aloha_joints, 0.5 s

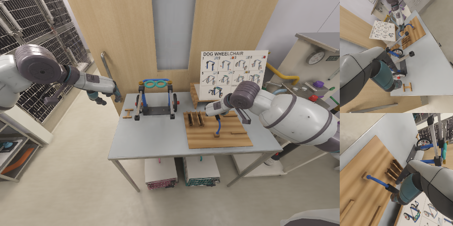R joints 45 62 -44 124 53 -68 -40, 596 -293 1010, 47 -41 -78, 23 91 -35, 21, tips 21 29 153, 22 87 155, 9 54 92. L joints 80 74 -67 127 83 -55 -24, 562 243 1162, 33 11 -94, -33 94 0, 18, tips 21 -31 153, 23 -85 155, 8 -54 93. Torso joints 557. Head -3 47. Camera 124 -4 1537, 68 -3 -73, -5 -100 0
[1.398, 1.283, -1.167, 2.224, 1.451, -0.968, -0.412, 0.15, 0.021, -0.031, 0.153, 0.023, -0.085, 0.155, 0.008, -0.054, 0.093, 0.791, 1.087, -0.773, 2.158, 0.921, -1.190, -0.704, 0.18, 0.021, 0.029, 0.153, 0.022, 0.087, 0.155, 0.009, 0.054, 0.092, 0.557, -0.051, 0.820]

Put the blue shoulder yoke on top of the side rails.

[1.398, 1.283, -1.167, 2.224, 1.451, -0.968, -0.413, 0.15, 0.021, -0.031, 0.153, 0.022, -0.085, 0.155, 0.008, -0.054, 0.093, 0.781, 1.081, -0.780, 2.119, 0.919, -1.156, -0.738, 0.18, 0.021, 0.029, 0.153, 0.022, 0.087, 0.155, 0.009, 0.054, 0.092, 0.557, -0.050, 0.819]
